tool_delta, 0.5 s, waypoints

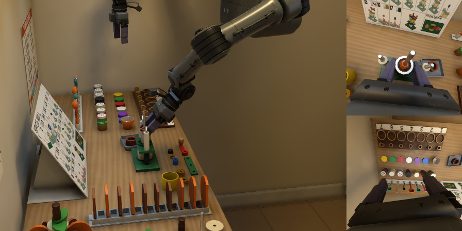R -234 524 2088, 0 100 0, 41 0 -91, 94. L -95 738 1564, -66 74 -13, -19 0 98, 45. Base. Camera 868, 0 40 92, 100 -1 0

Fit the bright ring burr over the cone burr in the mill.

R500500500 L481500520499500500490 B500501500
